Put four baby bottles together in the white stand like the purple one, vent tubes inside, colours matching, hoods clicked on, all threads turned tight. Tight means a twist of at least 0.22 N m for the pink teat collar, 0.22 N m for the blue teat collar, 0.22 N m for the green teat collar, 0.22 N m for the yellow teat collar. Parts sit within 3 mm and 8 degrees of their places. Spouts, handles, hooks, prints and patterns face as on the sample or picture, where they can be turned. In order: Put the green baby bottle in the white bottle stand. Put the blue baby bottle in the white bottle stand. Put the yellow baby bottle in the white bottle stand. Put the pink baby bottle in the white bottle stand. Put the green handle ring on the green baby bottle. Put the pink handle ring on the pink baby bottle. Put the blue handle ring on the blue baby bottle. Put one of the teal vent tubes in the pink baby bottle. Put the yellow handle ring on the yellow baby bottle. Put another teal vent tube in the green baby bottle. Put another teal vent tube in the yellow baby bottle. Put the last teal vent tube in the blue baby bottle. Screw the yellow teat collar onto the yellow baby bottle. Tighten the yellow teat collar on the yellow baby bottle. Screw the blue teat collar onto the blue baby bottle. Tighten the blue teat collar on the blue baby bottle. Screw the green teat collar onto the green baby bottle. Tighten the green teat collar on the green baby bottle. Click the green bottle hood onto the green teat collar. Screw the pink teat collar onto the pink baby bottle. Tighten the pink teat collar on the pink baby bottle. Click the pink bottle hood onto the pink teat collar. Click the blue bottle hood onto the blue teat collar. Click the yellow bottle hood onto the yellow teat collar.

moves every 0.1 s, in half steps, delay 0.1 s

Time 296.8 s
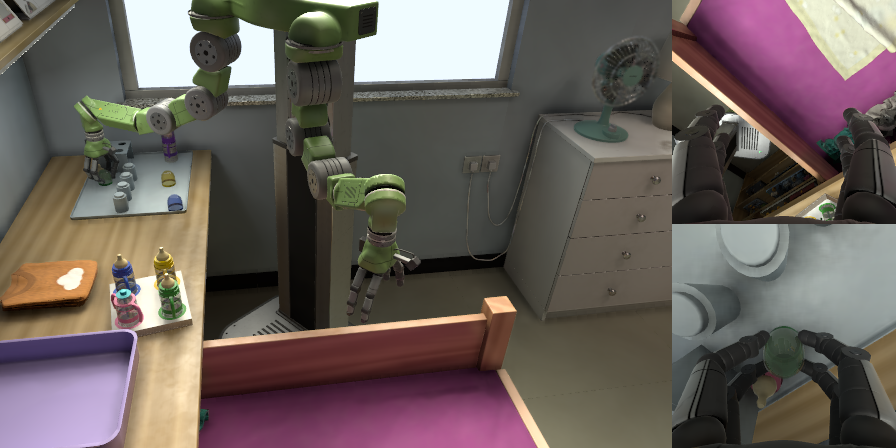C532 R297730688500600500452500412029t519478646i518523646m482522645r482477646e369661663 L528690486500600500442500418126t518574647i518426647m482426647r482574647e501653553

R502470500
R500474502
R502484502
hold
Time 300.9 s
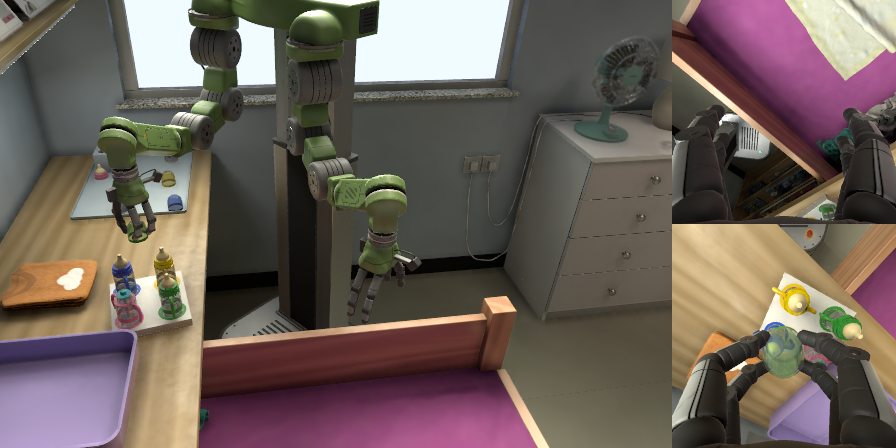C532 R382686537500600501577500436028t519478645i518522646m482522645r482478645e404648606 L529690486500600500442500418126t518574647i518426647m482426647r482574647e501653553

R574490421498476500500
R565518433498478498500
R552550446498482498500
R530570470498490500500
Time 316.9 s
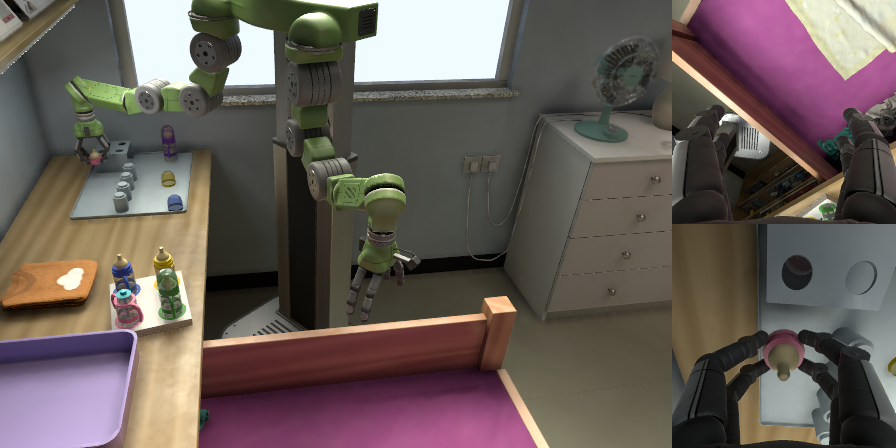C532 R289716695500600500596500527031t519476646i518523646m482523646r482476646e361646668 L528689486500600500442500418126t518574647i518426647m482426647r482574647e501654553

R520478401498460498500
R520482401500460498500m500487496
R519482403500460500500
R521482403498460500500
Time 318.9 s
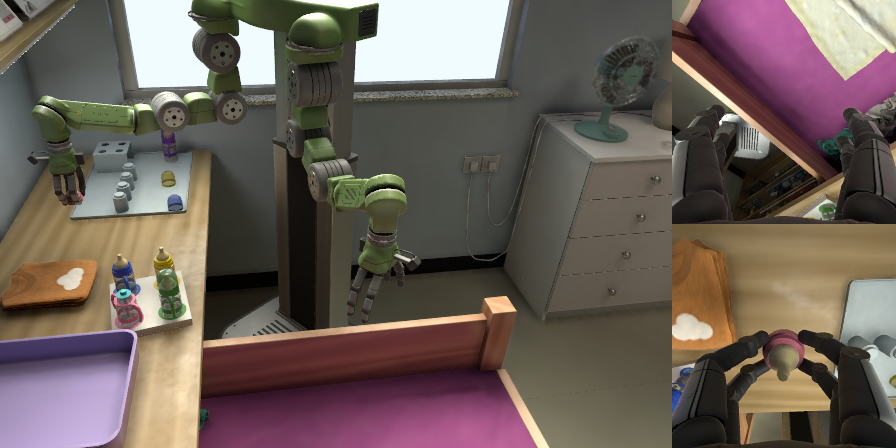C532 R317695590500600501480499598031t519476646i518523646m482523646r482476646e384643629 L529690486500600500443500418126t518574647i518426647m482426647r482574647e501654553

R552482418498460498500i501489497m501491498r501510497e511498467
R554482420498460500500i501489497m501491497r501510497e512494469
R554480420498462500500t500508498m501490497r501511497
R556480420500462500500
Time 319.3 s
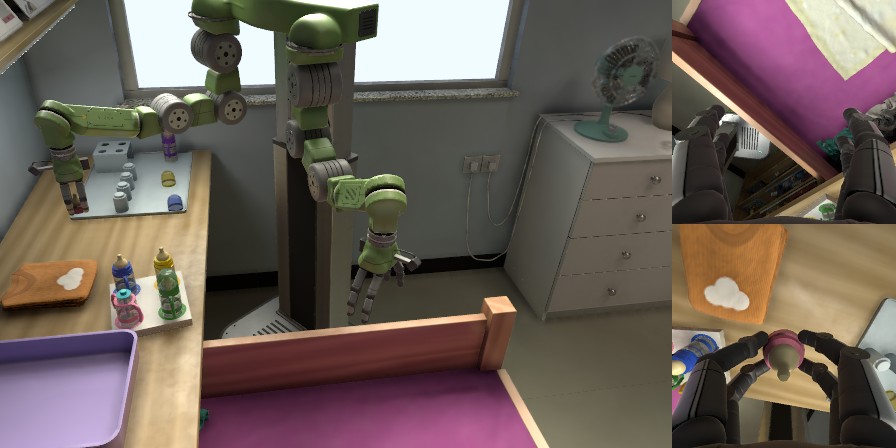C532 R329691572500600500452500588031t518476646i518523646m482523646r482476646e386642623 L529690486500600500442500418126t518574647i518426647m482426647r482574647e501654553

R558482422500462500500
R560482422498460498500i501488496m501490497r501511497
R560482424498460498500
R558480422498460500500i501487496m501489497r501512497
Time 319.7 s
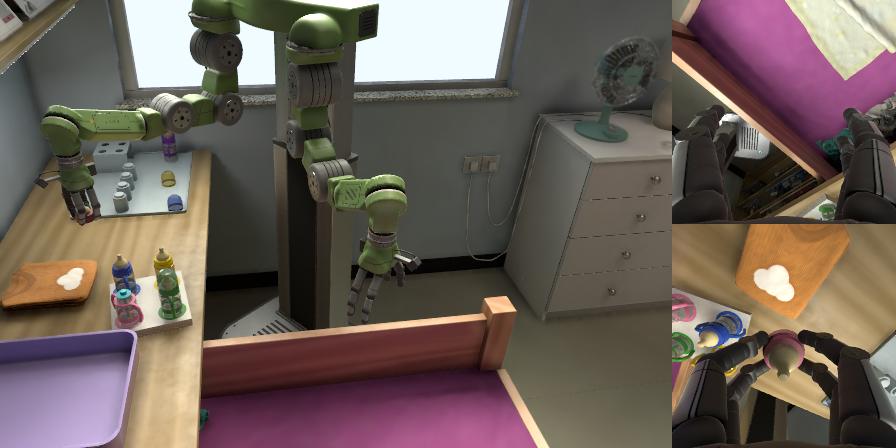C532 R341687555500600501429500570031t518476646i518523646m482523646r482476646e389639615 L529690486500600500442500418126t518574647i518426647m482426647r482574647e501654553

R558482424498462500500t500509497i501487496
R558482424498462500500m501488496r501513496
R558486422498460500500t500510497i501486495m501487496r501514496
R560494422498460500500i501485495r501514495
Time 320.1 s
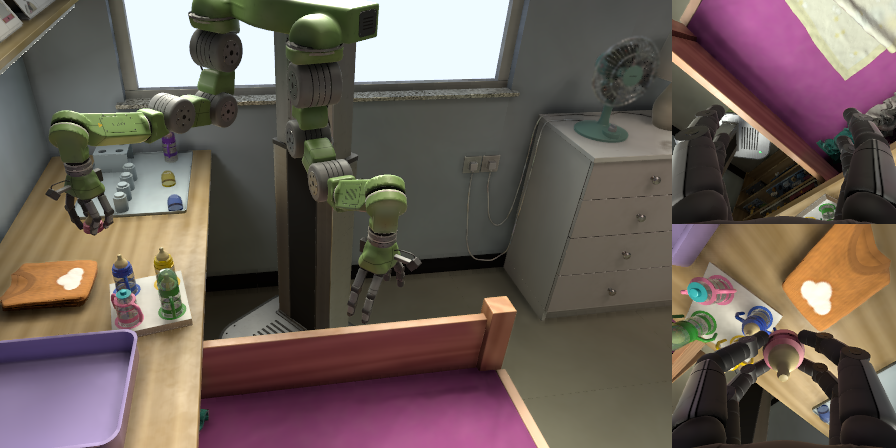C532 R352684540500600500414499550031t518476646i518523646m482523646r482476646e392634605 L529690486500600500442500418126t518574647i518426647m482426647r482574647e501654553

R560506424498460498500i501485495m501487496r501514495
R558524424498462498500i501485495m501487496r501514495
R558542424498462500500
R556554426498462500500
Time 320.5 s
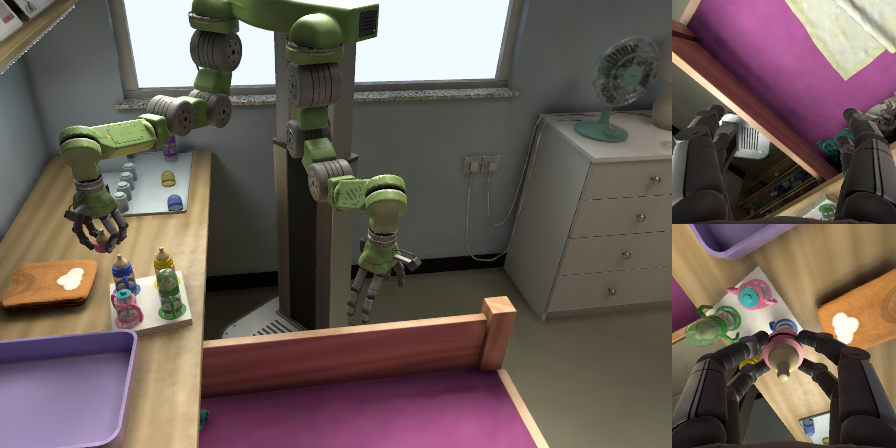C532 R367687521500600501402500519031t519476646i518523646m482523646r482477646e395632594 L529690486500600500442500418126t518574647i518426647m482426647r482574647e501654553

R551558434498464500500
R538560451498474500500
R524558470496484500500
R511546487496492500500e505528488 Le500498498
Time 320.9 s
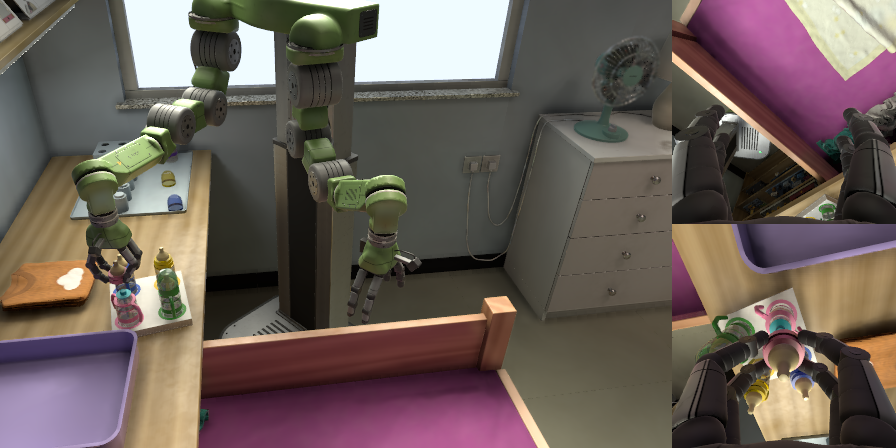C532 R377699508500600502400500497031t519476646i518523646m482523646r482477646e398632582 L529690485500600500442500418126t518574647i518426647m482426647r482574647e501654553

R502530496
R500514502t500508497i501487496m501489497r501511497
Rt500506498i501490497m501492498r501509498
Ri501490497m501492498r501509498
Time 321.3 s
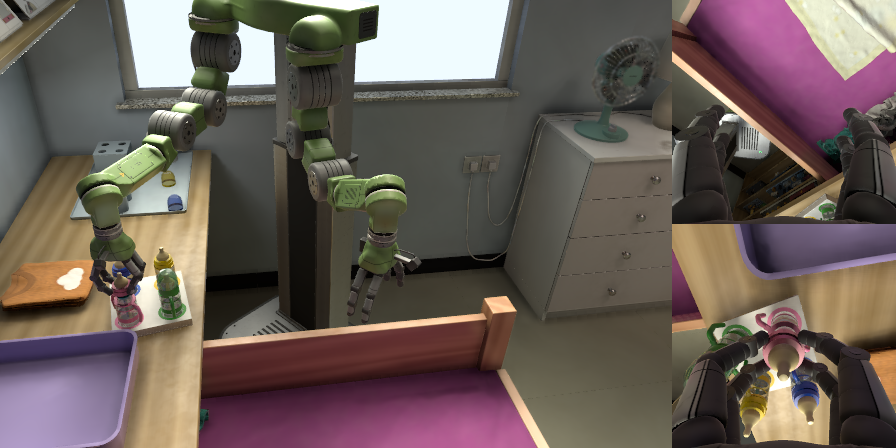C532 R378705506500600500400500494031t519476646i518523646m482523646r482476646e399636581 L529690486500600500442500418126t518574647i518426647m482426647r482574647e501654553

Ri501490497r501509497
Ri501490497m501492498r501510497
hold
R498500506
hold
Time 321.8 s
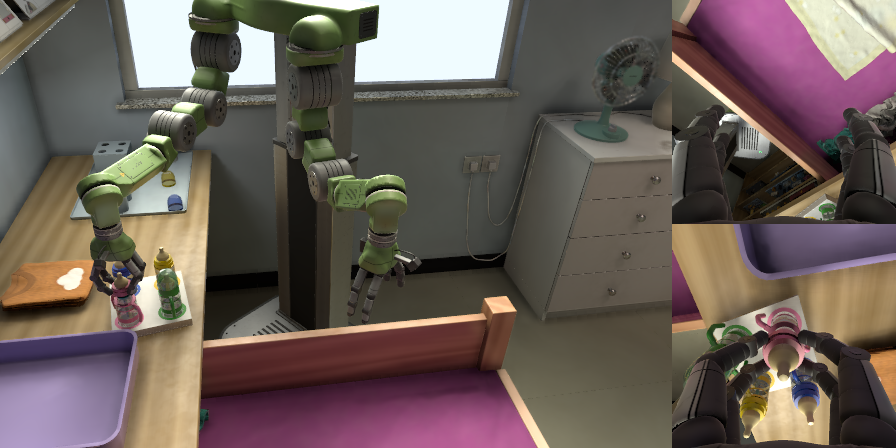C532 R378705506500600500400500494031t519476646i518523646m482523646r482476646e399637581 L529690486500600500442500418126t518574647i518426647m482426647r482574647e501654553

R500498506
hold
R500498504
hold
R500502504494500502500
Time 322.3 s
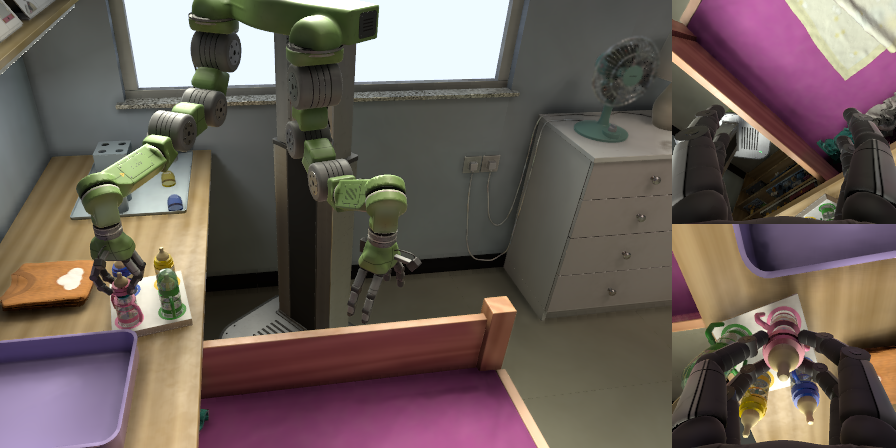C532 R378705507500600500400500494031t519476646i518523646m482523646r482476646e398637581 L529690486500600500442500418126t518574647i518426647m482426647r482574647e501654553

R501506508483500507500
R503510512473500508500
R503510514467498510500t499507498i501489497m501491497r501510497
R501508512471500508500t499509497i501487496m501489496r501512496
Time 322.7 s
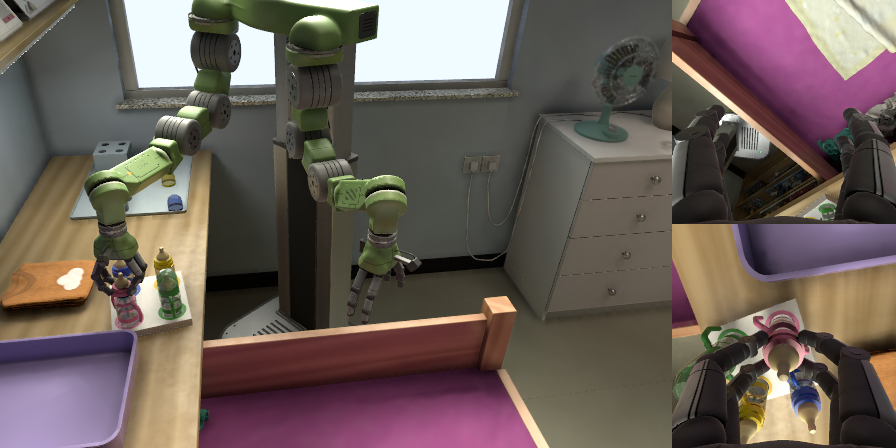C532 R378706507497600492400497495031t519476646i518523646m482523646r482476646e401644589 L529690485500600500442500418126t518574647i518426647m482426647r482574647e501654553

R502506506486500505500t499510497i501486496m501487496r501514496
R500504498t500510497i501486496m501487496r501514496
R499502492502500498500t500507498i501490497m501492498r501509498
R497500492510500497500i501490497m501492498r501509498
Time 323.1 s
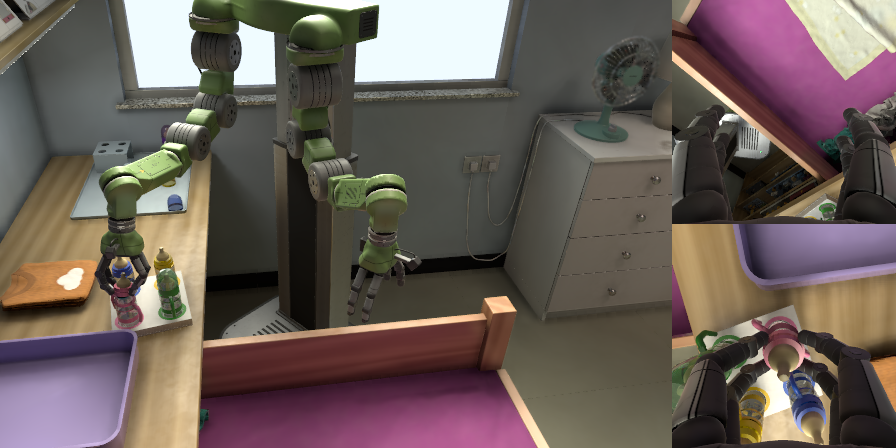C532 R378708508493597477400492495031t518476646i518523646m482523646r482477646e403652597 L529690486500600500442500418126t518574647i518426647m482426647r482574647e501654553

R496502494523500494500i501490497m501492498r501509498
R498504498529500490500i501490497m501491497r501509497
R500506500529500492500i501489497m501491497r501510497
R500506504521500494500t500508497i501487496m501489496r501512496
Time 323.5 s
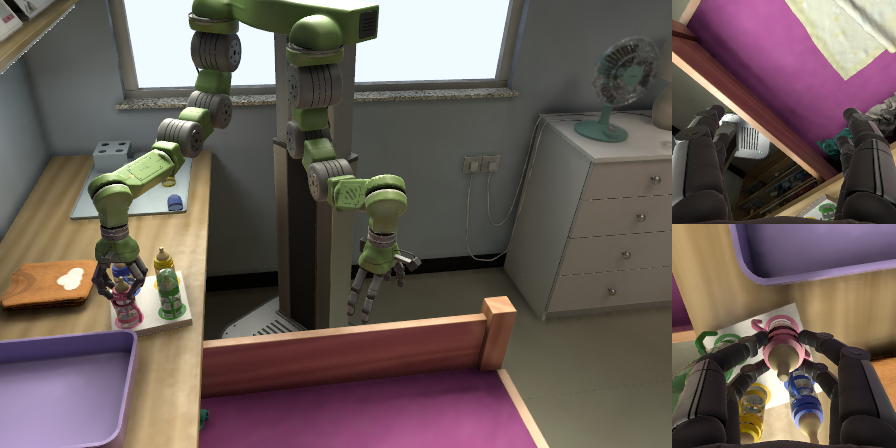C532 R378709507497600490400497494031t518476646i518523646m482523646r482476646e400644587 L529690486500600500442500418126t518574647i518426647m482426647r482574647e501654553

Rt500510497i501486496m501487496r501514496
Ri501485495m501486496r501514496
Rt500506498i501490497m501492498r501509497
Ri501490497m501492498r501509497
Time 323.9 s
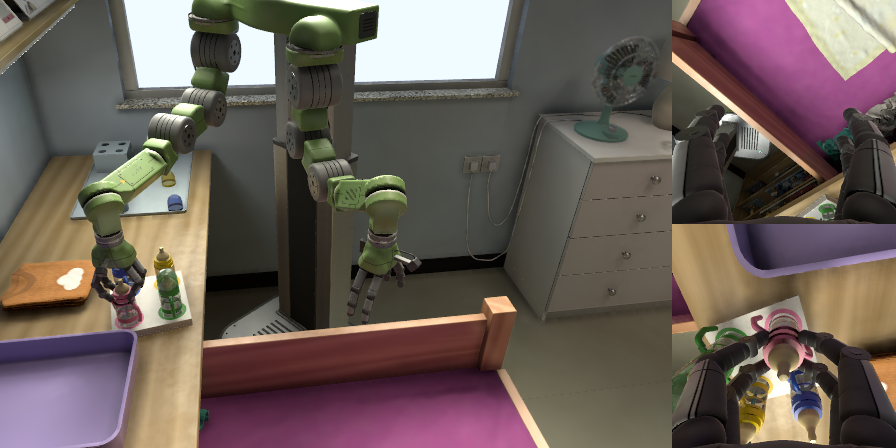C532 R378710507500600500400500494031t519477646i518523646m482523646r482477646e398638581 L529690485500600500442500418126t518574647i518426647m482426647r482574647e501654553

Ri501490497m501492498r501509497
R500500502i501490497m501492498r501509498
R500502502
R500506504
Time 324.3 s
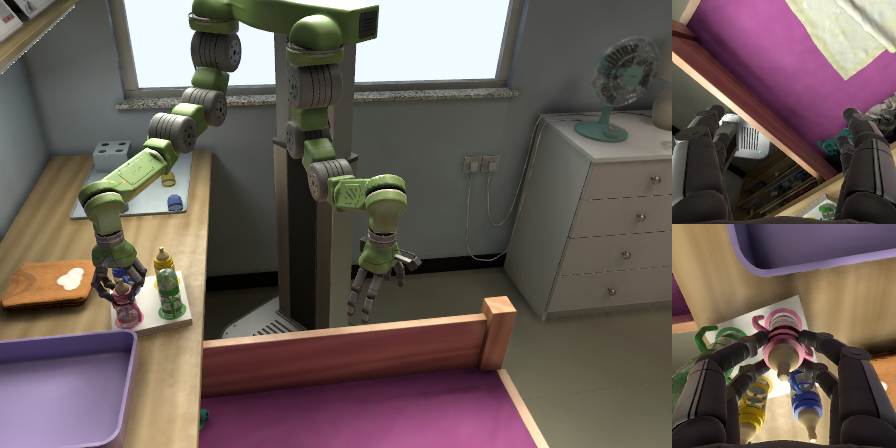C532 R378710507500600500400500494031t519476646i518523646m482523646r482476646e398638581 L529690486500600500442500418126t518574647i518426647m482426647r482574647e501654553

R502510506
R502512506500512500500t499507498i501489497m501491498r501510497
R502510506502540500500t499509498i501488497m501489497r501512497
R502510506502570500500t499510497i501486496m501487496r501513496
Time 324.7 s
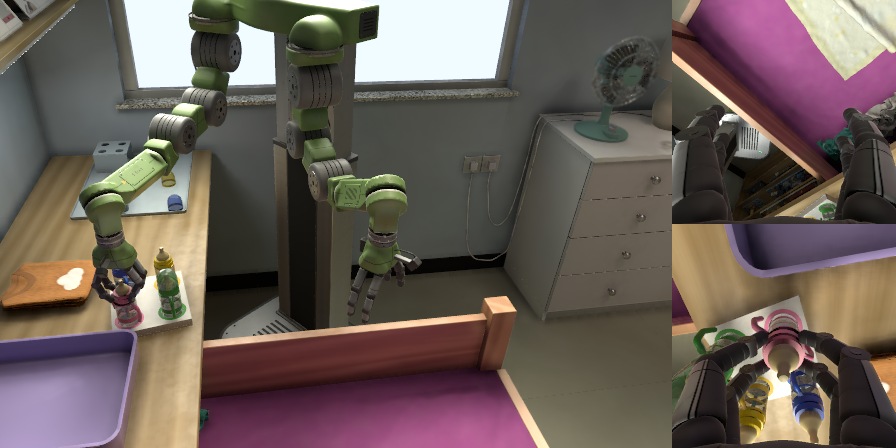C532 R378711507500600499400500497031t519476646i518523646m482523646r482476646e398639581 L529690486500600500442500418126t518574647i518426647m482426647r482574647e501654553

R500510506500594500500t500510497i501485495m501486496r501514496
R500510506500608500500i501485495m501486496r501514496
R500510506500614498500i501485495m501487496r501514496
R502510506500614498500i501485496m501487496r501514496
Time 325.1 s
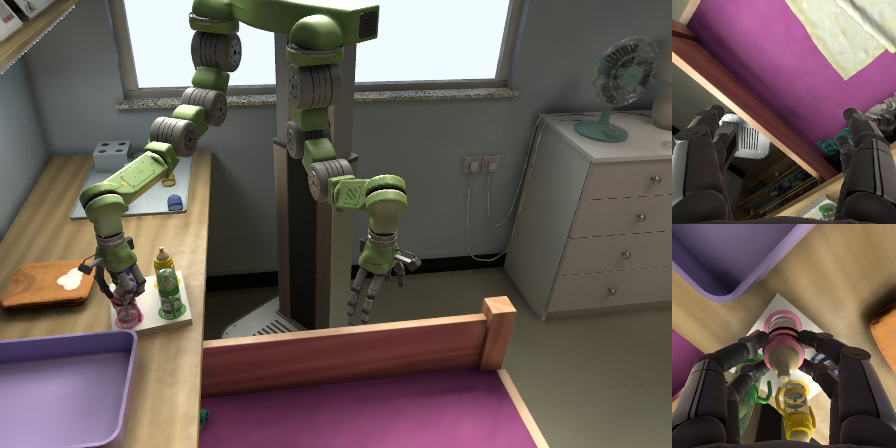C532 R378711507500600499417500557031t518476646i518523646m482523646r482477646e399642581 L529690486500600500442500418126t518574647i518426647m482426647r482574647e501654553

R500510506500614500500
R500510506502614500500
R502510506502612500500
R500510506500612500500
